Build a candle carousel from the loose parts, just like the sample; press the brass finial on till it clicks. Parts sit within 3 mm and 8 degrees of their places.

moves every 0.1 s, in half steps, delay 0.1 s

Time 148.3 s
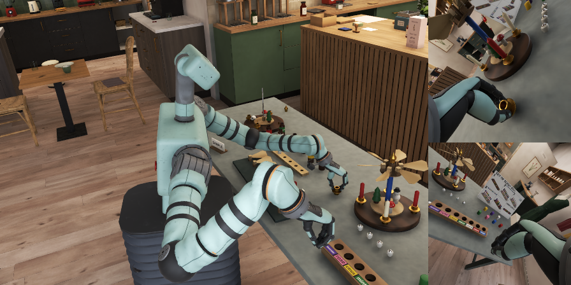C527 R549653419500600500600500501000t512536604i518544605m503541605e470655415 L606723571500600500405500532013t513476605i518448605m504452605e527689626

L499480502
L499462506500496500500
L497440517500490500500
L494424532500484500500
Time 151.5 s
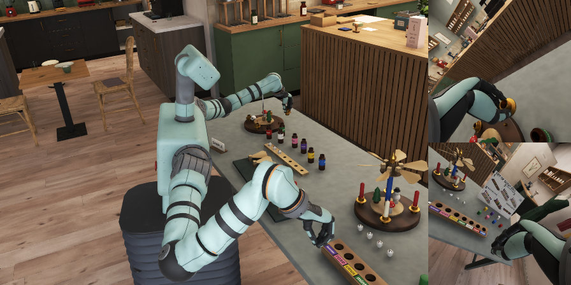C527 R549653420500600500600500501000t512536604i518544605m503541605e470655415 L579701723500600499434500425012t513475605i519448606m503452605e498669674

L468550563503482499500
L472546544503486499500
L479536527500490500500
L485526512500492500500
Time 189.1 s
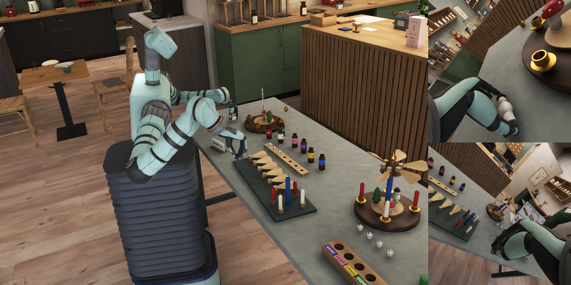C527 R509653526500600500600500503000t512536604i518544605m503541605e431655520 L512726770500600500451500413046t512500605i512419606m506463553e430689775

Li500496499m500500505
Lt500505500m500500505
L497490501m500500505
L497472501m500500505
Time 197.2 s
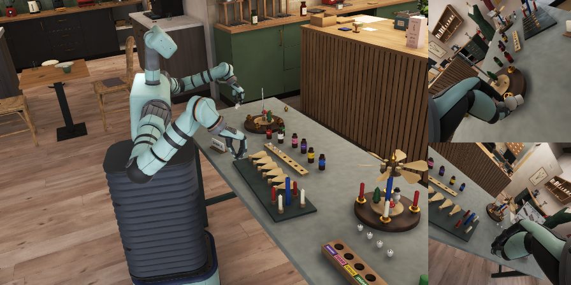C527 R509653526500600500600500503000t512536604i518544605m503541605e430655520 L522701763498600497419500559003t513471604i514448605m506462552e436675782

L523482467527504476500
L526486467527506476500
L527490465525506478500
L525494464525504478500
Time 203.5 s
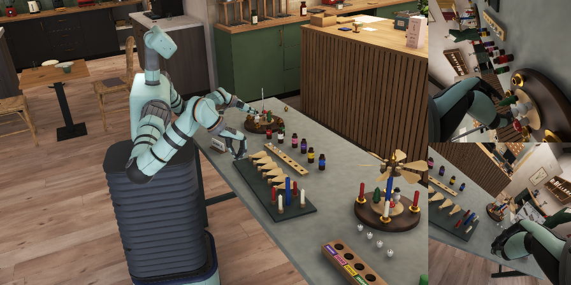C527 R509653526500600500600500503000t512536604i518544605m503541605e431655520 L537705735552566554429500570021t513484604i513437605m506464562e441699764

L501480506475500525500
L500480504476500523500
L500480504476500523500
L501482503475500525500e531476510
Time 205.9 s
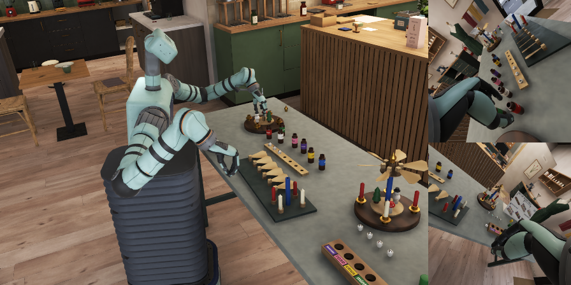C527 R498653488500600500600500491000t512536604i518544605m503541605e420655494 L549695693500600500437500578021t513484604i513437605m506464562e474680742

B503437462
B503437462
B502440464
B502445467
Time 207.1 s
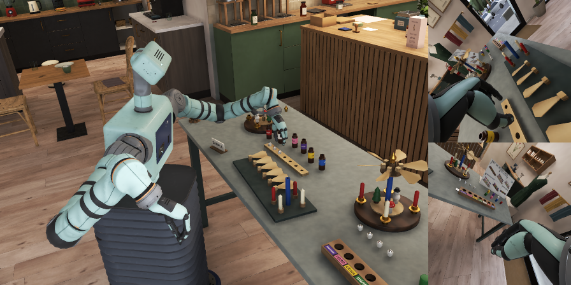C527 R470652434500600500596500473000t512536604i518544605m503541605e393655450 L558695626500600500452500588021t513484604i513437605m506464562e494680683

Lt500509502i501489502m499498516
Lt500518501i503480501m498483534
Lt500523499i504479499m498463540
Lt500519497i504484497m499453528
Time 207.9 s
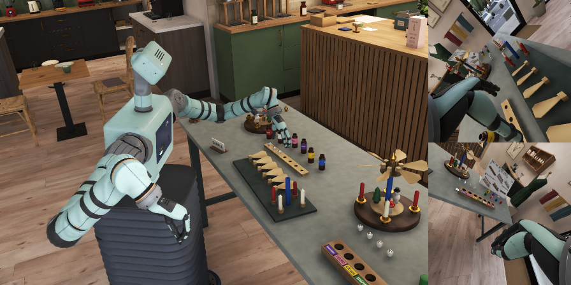C527 R470653433500600500596500473000t512536604i518544605m503541605e393655450 L558695625500600500452500588080t513511603i518411604m503412606e494680683

L500498486500496500500t500488501i500508501m500507499
L502498463500488500500t500483502i500512501m500511500
L503498438500480500500t500486501i500513500m500512500
L503496419500474500500t500489500i500511500m500512500
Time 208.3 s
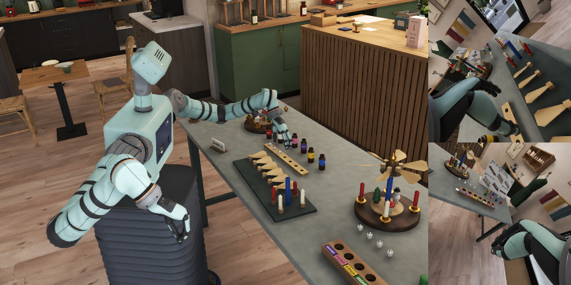C527 R470653433500600500596500473000t512536604i518544605m503541605e393655450 L559695617499600501445499584061t513496605i518423606m503421605e497681679

L504492411498470499500t500490500i500511500m500512500e533508443
L505490406498470499500t500490500i500512500m500512500e536508435
L505490406498470499500t500500499i500501500m500502500e536502431
L503492408499470497500t500495499i500502499m500501499e536498428
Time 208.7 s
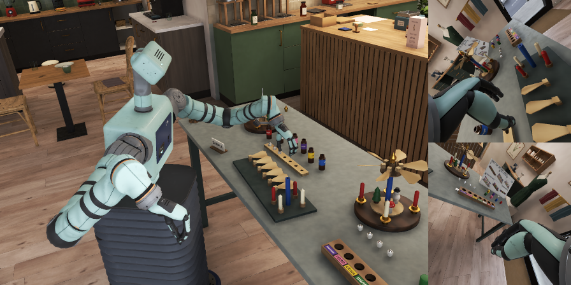C527 R470653433500600500596500473000t512536604i518544605m503541605e393655450 L561694597499600500427499569039t513487605i518435606m503434606e505681666

L504492411499470497500t500499500i500504500m500503500e532496423
L504494411498470499500t500496500i500505500m500505500e529496417
L504500411498470499500t500496500i500505500
L505506413500472500500t500498500i500501500m500501500
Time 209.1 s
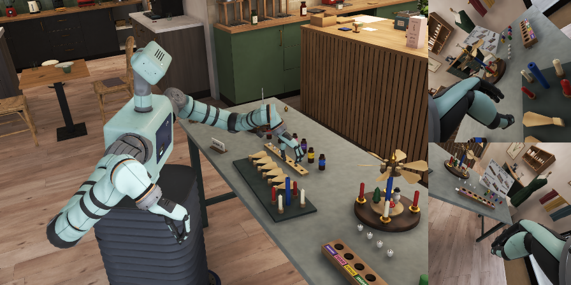C527 R470653433500600500596500473000t512536604i518544605m503541605e393655450 L563694576500600501414499550034t513484604i518438605m503437605e511680648

L501514430500476500500t500493499i500504499m500502499
L499522452498480499500t500499500i500501500m500502500
L500524474498486499500t500497500i500503500m500502500
L500520488498490499500t500502500i500498500
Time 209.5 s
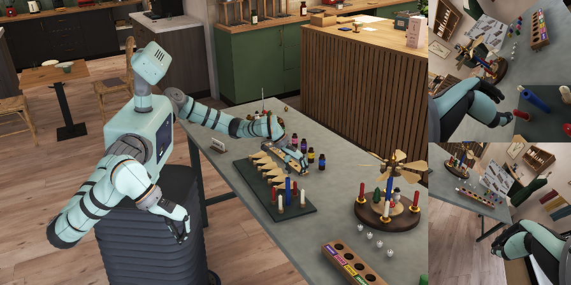C527 R470653432500600500596500473000t512536604i518544605m503541605e393655450 L563699564499600501407499536028t513481604i518441605m503439605e512681636

L499514497t500501500i500499500
hold
hold
hold
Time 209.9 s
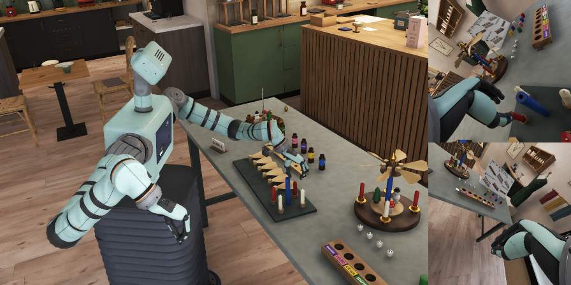C527 R470653433500600500596500473000t512536604i518544605m503541605e393655450 L564701563500600500406500534029t513482604i518440605m503439605e512681635

hold
L499508513t500497500i500503500m500504500
L498520522t500496500i500504500
L498532518t500499500i501500500m501500500
L499542509t500495500i500502500m500501500
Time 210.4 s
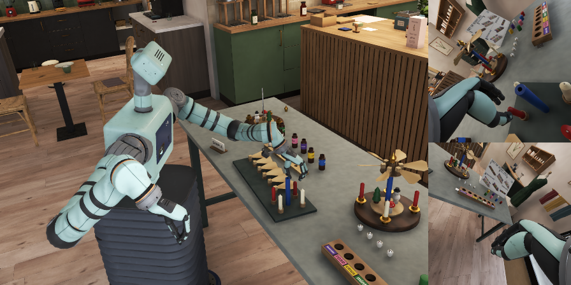C527 R470653433500600500596500473000t512536604i518544605m503541605e393655450 L564707566500600500406500534024t513479604i518442605m504442605e510684638

L498540503t500499500m500501500
L497530501t500498500
L499514502t500494498i500505499m500504499
Lt500499500i500501500m500501500
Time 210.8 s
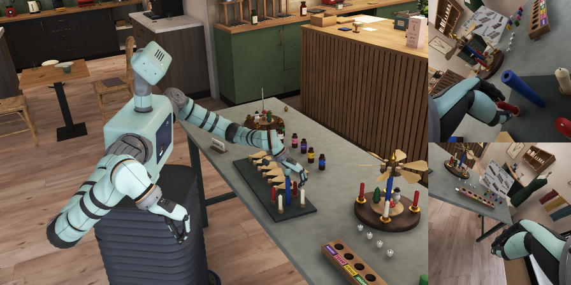C527 R470653432500600500596500473000t512536604i518544605m503541605e393655450 L564713566500600500406500534017t513475603i518445605m504444605e508687639

Lt500494499i500503499m500502499
Lt500502501i500500501m500501500
Lt500498501i500503501m500504501
Lt500499501
Lt500497500i500505500m500504500
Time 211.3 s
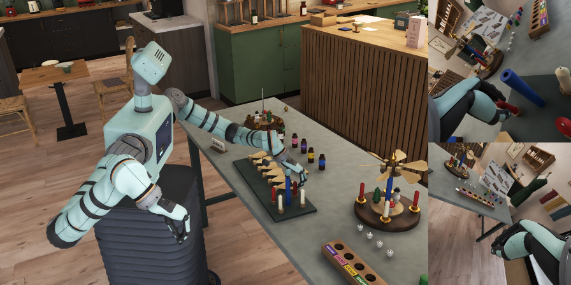C527 R470653433500600500596500473000t512536604i518544605m503541605e393655450 L564713566500600500406500534013t513474604i518447606m504447606e508687639

Lt500496500i500506500m500506500
Lt500496500i500507500m500506500
Lt500501500i500501499m500505500
Lm500506500
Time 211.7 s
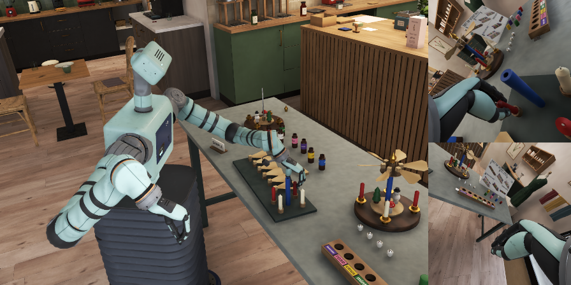C527 R470653433500600500596500473000t512536604i518544605m503541605e393655450 L564712566500600500406500534008t513473605i518451607m504453606e508687639

Lt500494498i500506498m500501499
Lt501488497i499509498m500501499
Lt501486496i499510498
Lm500502499
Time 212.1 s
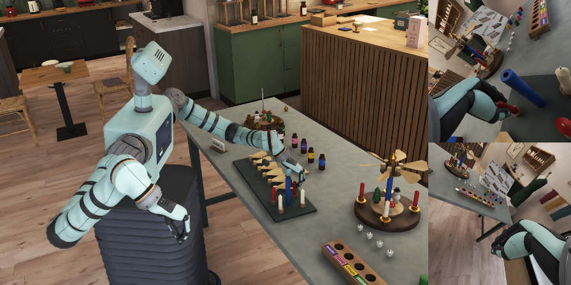C527 R470653433500600500596500473000t512536604i518544605m503541605e393655450 L564712566500600500406500534006t512472604i518451606m503454605e508687639

Lt502489497m500503498
Li499510496
Lt502488496
L499494502
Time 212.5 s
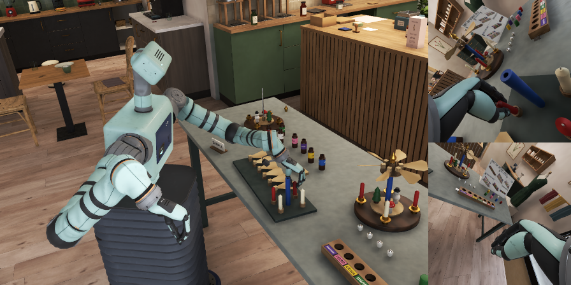C527 R470653433500600500596500473000t512536604i518544605m503541605e393655450 L564712566500600500406500534006t512472605i517452606m503455605e508687639

L499474502t502487496
L498454503i500511496
L499454513501496498500
L498462525500494500500
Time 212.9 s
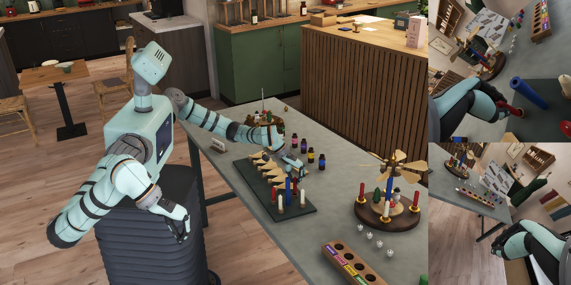C527 R470653433500600500596500473000t512536604i518544605m503541605e393655450 L564705567500600500406500533005t512472604i518452606m503455605e510684639

L500462552500490500500
L505460579500484500500
L505464593500482500500t503487496
L504468599500484500500t503485495i498512496
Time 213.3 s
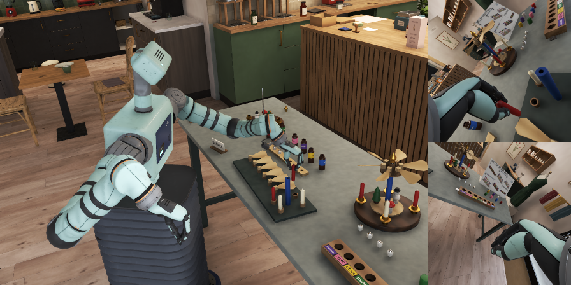C527 R470653433500600500596500473000t512536604i518544605m503541605e393655450 L564698582500600500403500523005t512471604i519452606m503455605e509684648

L505472602500484500500
L506474603502482501500
L507478601502482501500i499513495
L505480602500482500500
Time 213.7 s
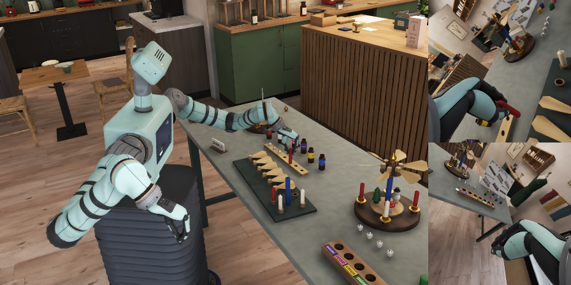C527 R470653433500600500596500473000t512536604i518544605m503541605e393655450 L566693604500600500401500511005t512471604i518451606m503455605e506682663

L505480602500482500500
L506482603502482501500
L506484603502482501500
L505484602500482500500
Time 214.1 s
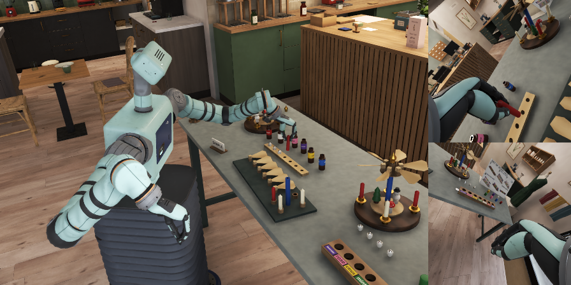C527 R470653433500600500596500473000t512536604i518544605m503541605e393655450 L567689626500600500400500497005t512471604i518452606m503455605e500679676

L505486602500482500500
L505488602502482501500
L506488603503484499500e468488539
L506488603501484498500e469492535
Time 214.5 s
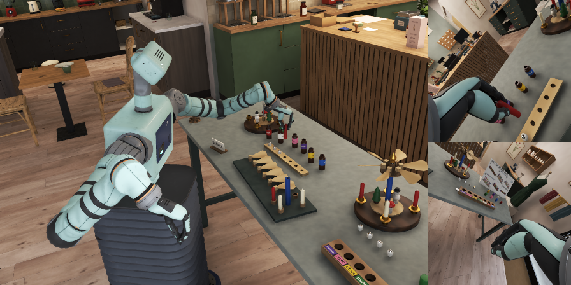C527 R470653433500600500596500473000t512536604i518544605m503541605e393655450 L568687649500600500401500484005t512471604i518452606m503455605e493676687

L505490602500482500500e470490533
L505492602500482500500e472488530
L505494602503482499500e474490526
L505496602503482499500e479490522
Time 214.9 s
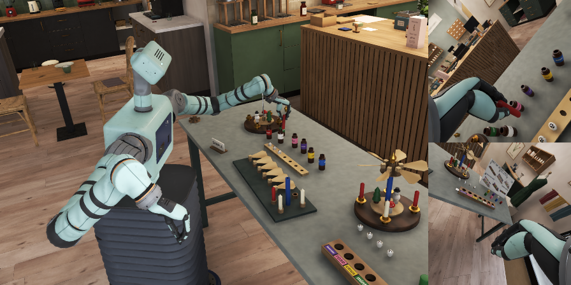C527 R470653433500600500596500473000t512536604i518544605m503541605e393655450 L569685671500600500404500471005t512471604i518452606m503455605e486673694

L505496602500482500500e481490519
L505498602500482500500e484490514
L505500602503482499500
L506502600503484499500t504485495i499513495m500502500
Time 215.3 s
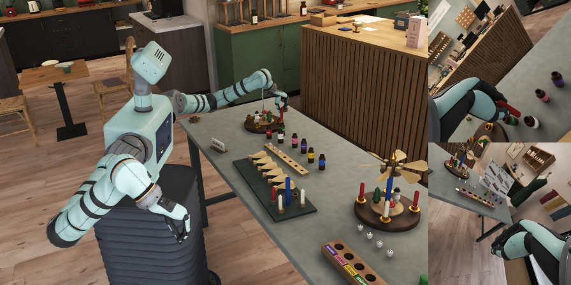C527 R470653433500600500596500473000t512536604i518544605m503541605e393655450 L570685694500600500409500458005t512471604i518452606m503455605e482671698

L506506600501484498500
L506510600501482498500
L506516600503482499500
L505522598502482501500
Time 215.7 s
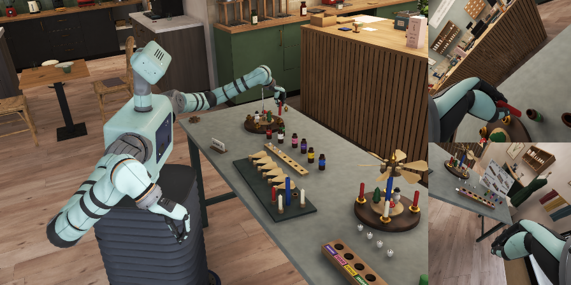C527 R470653433500600500596500473000t512536604i518544605m503541605e393655450 L572689719500600500416500446005t512471604i518452606m503455605e482668699

L504530588502484501500
L504536576501484498500
L503536552501488498500
L501532529503492499500
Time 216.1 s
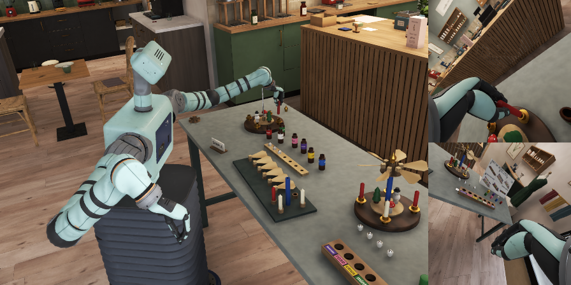C527 R470653433500600500596500473000t512536604i518544605m503541605e393655450 L572697734500600499422499437005t512471604i518452606m503455605e485667698

L500526512503494499500
L500518504
L499510502501498498500
hold
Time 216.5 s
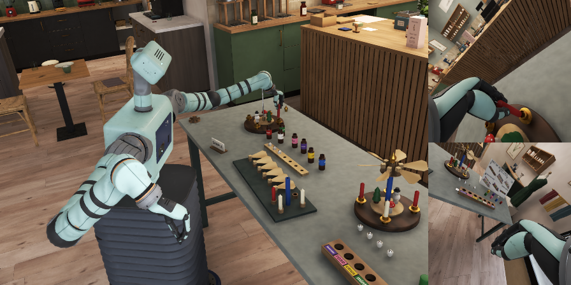C527 R470653433500600500596500473000t512536604i518544605m503541605e393655450 L572701735500600500424500435005t512471604i518452606m503455605e485668697

hold
L498496499
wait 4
L497496498
hold
hold
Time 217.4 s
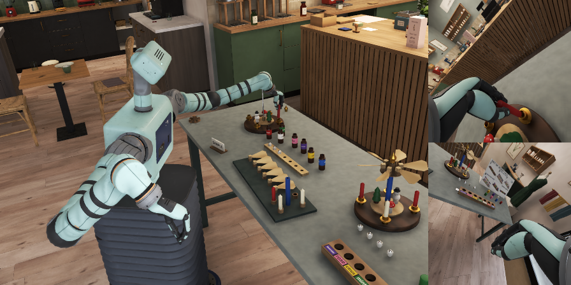C527 R470653433500600500596500473000t512536604i518544605m503541605e393655450 L572701735501600500424501435005t512471604i518452606m503455605e485668697

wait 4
L497498501499500497500t505485495i498514495
L494502499501500491500
L493504496502500489500
L494506499
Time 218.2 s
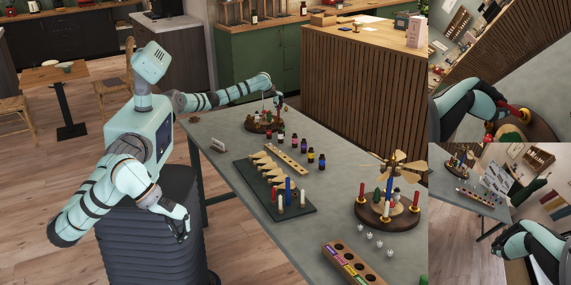C527 R470653433500600500596500473000t512536604i518544605m503541605e393655450 L572702735504600501424504435005t514471605i517451607m503455605e481670698

L497508501
L500508500
L498508499t501485495m500500499
L498512499
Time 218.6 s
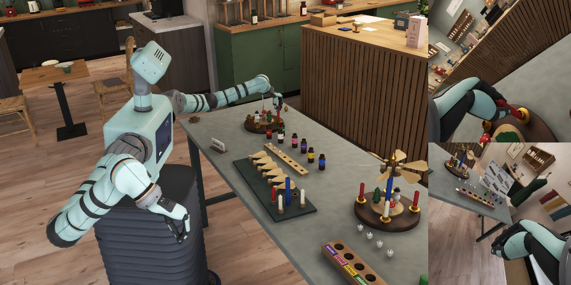C527 R470653433500600500596500473000t512536604i518544605m503541605e393655450 L572703734506600501424505435005t515471605i516451607m503456605e481671698

L499498502
hold
Lt500486495m501500500
hold
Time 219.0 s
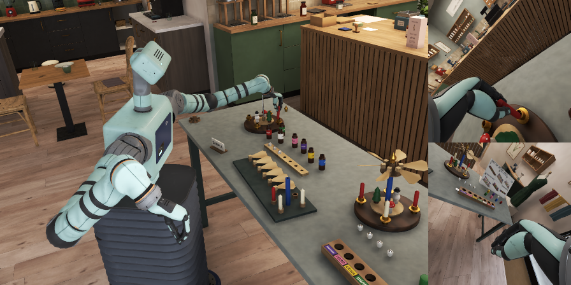C527 R470653433500600500596500473000t512536604i518544605m503541605e393655450 L572703734506600501424505435005t514471604i516451607m503455604e481671698

hold
hold
hold
L497496501
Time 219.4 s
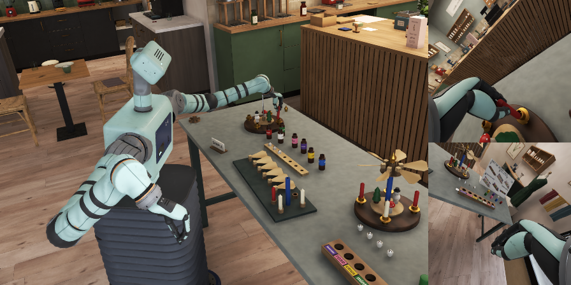C527 R470653433500600500596500473000t512536604i518544605m503541605e393655450 L572703734506600501424505435005t514471604i516451607m504454605e481671698

L497492501499500497500
L494494501496500488500
L493496500493500481500t499486495
L494500501495500485500
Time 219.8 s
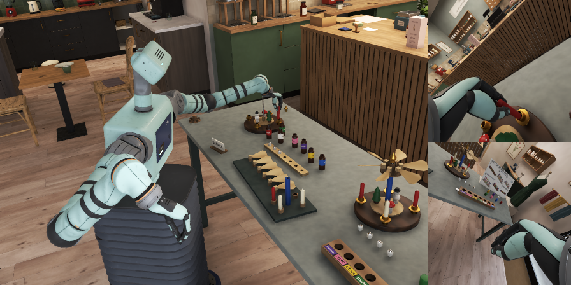C527 R470653433500600500596500473000t512536604i518544605m503541605e393655450 L572702734513599499424509435006t513471604i516451607m504454605e478673699

L497506501
L498508499t500489496i501514495m500501500
L498508499t501491497i501512495
L497508501
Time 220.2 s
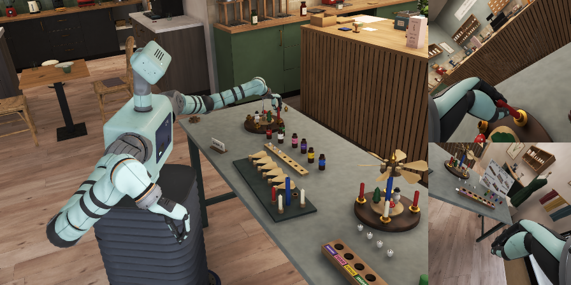C527 R470653433500600500596500473000t512536604i518544605m503541605e393655450 L572704734516599498425511435005t510471604i519452606m504453605e476674699

L497508501t503490497
L497508501t504489497
L498504499
hold
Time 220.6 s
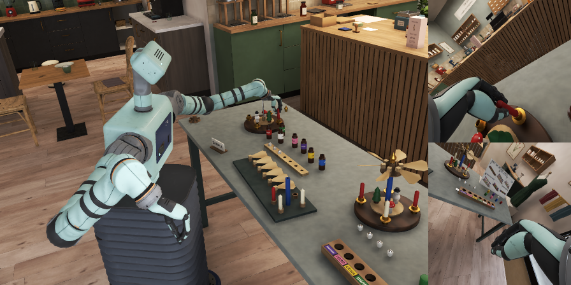C527 R470653433500600500596500473000t512536604i518544605m503541605e393655450 L571706734516599498425511435005t510471604i519453606m504453605e476675699

Lt505488496
Lt506487496i498511496m500502499
L499500502t505490497i498509497
Lt501496499i499504499m500501500
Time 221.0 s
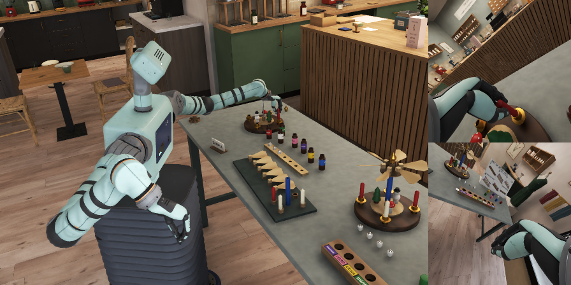C527 R470653433500600500596500473000t512536604i518544605m503541605e393655450 L571706734516599498425511435006t511471604i518452606m504454605e476675699

Lt499501500i501501500m500499500
Lt498502500i501500499m500498500
Lt499502500i500499499m500497500
Lt499502500i500498499m500497500
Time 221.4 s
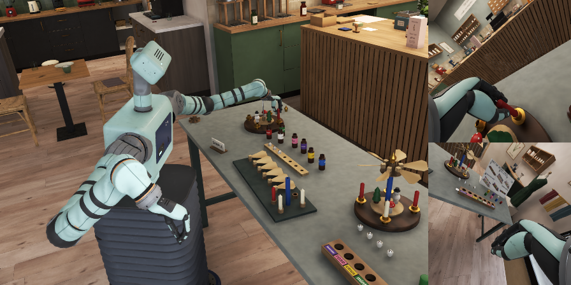C527 R470653433500600500596500473000t512536604i518544605m503541605e393655450 L572707734516599498425511435009t510473604i519451606m504452605e476675699

Lt500505500i500494500m500494500
Lt501506500i499493500m500493500
Lt502503500
hold
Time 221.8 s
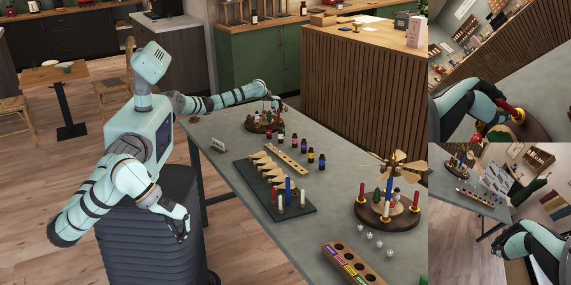C527 R470653433500600500596500473000t512536604i518544605m503541605e393655450 L571707734516599498425511435021t511478604i518444606m504445605e476675699

Lt502499500
L497494501
L497492501i500501500
L498482499
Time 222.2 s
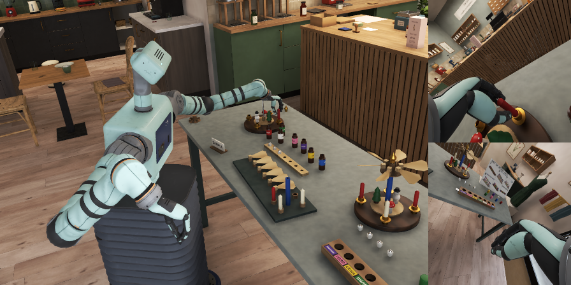C527 R470653433500600500596500473000t512536604i518544605m503541605e393655450 L571706734516599498425511435021t512478604i518443606m504444605e476675699

L498470499
L497458501
L498450499t500502500i500498500m500498500
L498452492500504500500t500505500i500495500m500495500
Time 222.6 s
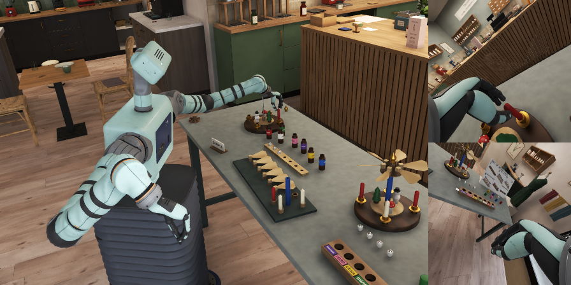C527 R470653433500600500596500473000t512536604i518544605m503541605e393655450 L571697734516599498424511435022t512478604i518443606m504443605e477672700

L495460482500508500500
L489464458501514503500t500503500m500497500
L487464430501520503500
L483466414499524502500
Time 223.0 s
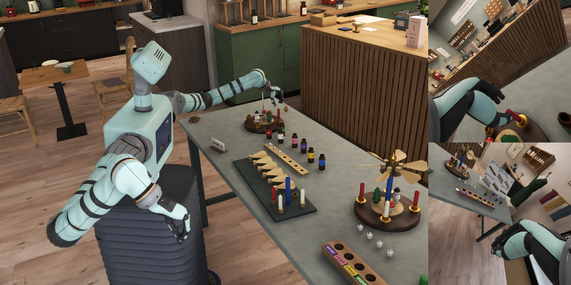C527 R470653433500600500596500473000t512536604i518544605m503541605e393655450 L570690725515599497418511443030t512482604i518439606m503439605e474670702

L480472405499524502500
L480478400501526503500
L480482400500526504500
L480486400498526503500
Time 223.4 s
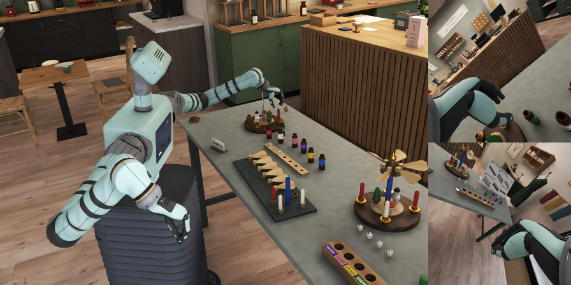C527 R470653433500600500596500473000t512536604i518544605m503541605e393655450 L566686703512599496409509460030t512482604i518439606m503439605e471671704

L481488398498526503500
L481490398501526503500
L481490398501526503500e513502494
L480492400499526502500e518504490
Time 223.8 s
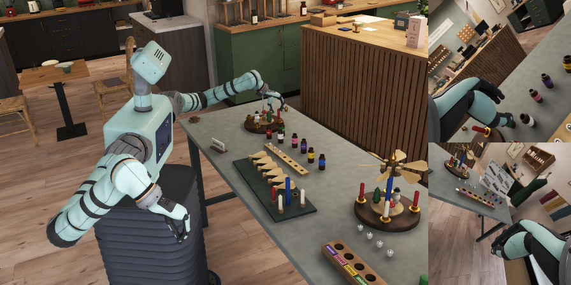C527 R470653433500600500596500473000t512536604i518544605m503541605e393655450 L563684681509599495403508478030t512482604i518439606m503439605e472670703

L479494397499526502500e521500489
L481494398501526503500e526498488
L481496398501526503500e531500484
L481496398499526502500e536502480
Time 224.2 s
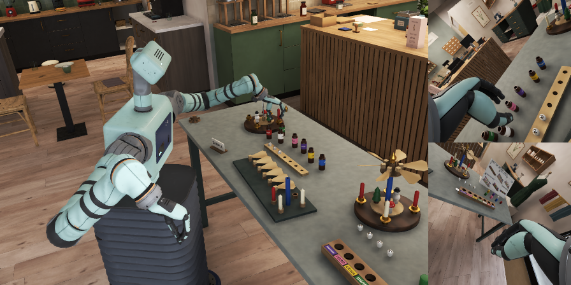C527 R470653433500600500596500473000t512536604i518544605m503541605e393655450 L559683659507600495400506497030t512482604i518439606m503439605e477670701

L479496397499526502500e539504475
L479500397501526503500e542506470
L481500398501526503500e547508463
L480500400501526503500e547510459
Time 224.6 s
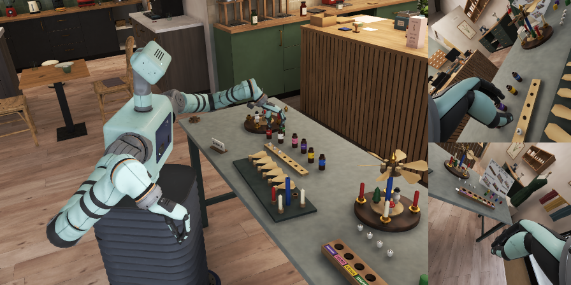C527 R470653433500600500596500473000t512536604i518544605m503541605e393655450 L555683636504600495401505516030t512482604i518439606m503439605e487671694

L480500400499526502500e549512453
L481502398500526500500e549514448
L481504398502526501500e548516443
L480506400501526503500e545514436
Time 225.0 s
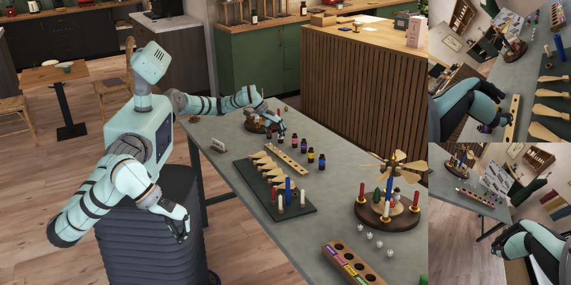C527 R470653433500600500596500473000t512536604i518544605m503541605e393655450 L551685611502600496407503538030t512482604i518439606m503439605e498674683

L479508402500526500500e539516435
L479508402500526500500e536518431
L481510403502524501500e535516425
L481514403502524501500e529516424
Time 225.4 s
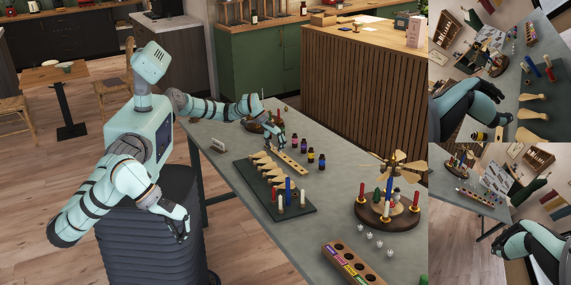C527 R470653433500600500596500473000t512536604i518544605m503541605e393655450 L547688588500600498416501555030t512482604i518439606m503439605e507677668

L481516403500526500500e522516424
L480520405500526500500e514518424
L480526407500524500500
L483532421501522498500
